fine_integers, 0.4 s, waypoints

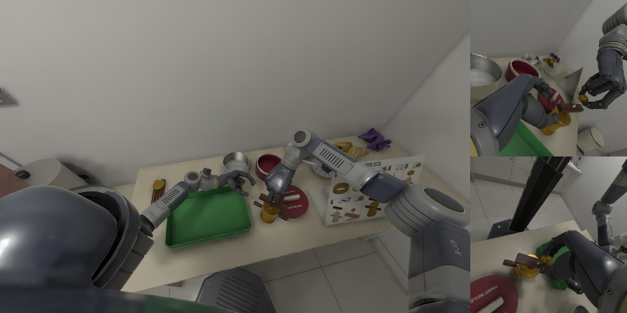R 428 -24 209, 0 0 -100, -92 38 0, 19, tips 15 30 124, 24 62 125, 6 65 125, -10 42 56, -22 41 51. L 445 90 170, -15 -94 -30, -99 16 0, 44, tips 15 -17 124, 24 -76 125, 7 -76 125, -10 -40 66, -22 -39 60. Base. Head 20 49. Camera 108 28 760, 62 23 -75, 35 -94 0
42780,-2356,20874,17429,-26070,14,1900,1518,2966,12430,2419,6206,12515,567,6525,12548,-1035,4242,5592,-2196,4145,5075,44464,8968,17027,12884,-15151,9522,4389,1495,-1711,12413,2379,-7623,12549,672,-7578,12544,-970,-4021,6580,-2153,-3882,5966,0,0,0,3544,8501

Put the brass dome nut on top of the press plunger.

42819,-2131,19409,22987,-21405,22,438,1616,4742,11908,2239,5446,12210,552,5572,12201,-1057,4270,5583,-2160,4142,5064,44449,9010,17034,12889,-15156,9518,4419,1508,-1675,12402,2376,-7628,12547,670,-7583,12540,-973,-4022,6581,-2133,-3883,5979,0,-6,2,3538,8500
